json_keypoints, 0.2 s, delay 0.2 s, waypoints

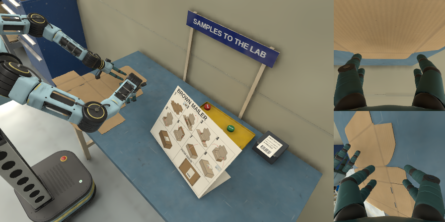R 540 -193 85, 16 53 -83, -23 -80 -56, 60, tips 18 -38 131, 19 39 131, -19 39 131, -19 -38 131. L 630 31 67, 71 0 -70, 0 100 0, 112, tips 19 66 131, 19 -66 131, -19 -66 131, -19 66 131. Base. Camera 18 -972 956, 51 45 -73, 71 -70 6
{"right": {"points": [520.2, -256.6, 184.2, 548.9, -160.6, 107.0, 530.6, -224.5, 62.3], "thumb": [18.5, -37.7, 131.1], "index": [18.6, 38.6, 131.4], "middle": [-18.6, 38.6, 131.4], "ring": [-18.6, -38.1, 131.3]}, "left": {"points": [545.3, 31.2, 151.2, 630.8, 96.6, 66.6, 630.1, -35.1, 66.7], "thumb": [18.6, 65.8, 130.9], "index": [18.6, -66.5, 131.2], "middle": [-18.6, -66.0, 131.2], "ring": [-18.6, 65.8, 131.2]}, "base": [0.0, 0.0, 0.000]}

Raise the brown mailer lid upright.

{"right": {"points": [575.1, -248.1, 181.4, 613.1, -145.8, 117.4, 592.2, -202.2, 64.7], "thumb": [18.4, -37.7, 131.3], "index": [18.6, 38.3, 131.3], "middle": [-18.6, 38.2, 131.3], "ring": [-18.6, -38.7, 131.4]}, "left": {"points": [546.0, 31.5, 151.3, 631.7, 96.5, 66.6, 630.8, -35.2, 67.1], "thumb": [18.6, 66.4, 130.7], "index": [18.6, -66.4, 131.3], "middle": [-18.6, -65.9, 131.3], "ring": [-18.6, 65.7, 131.3]}, "base": [-0.1, -0.2, 0.000]}
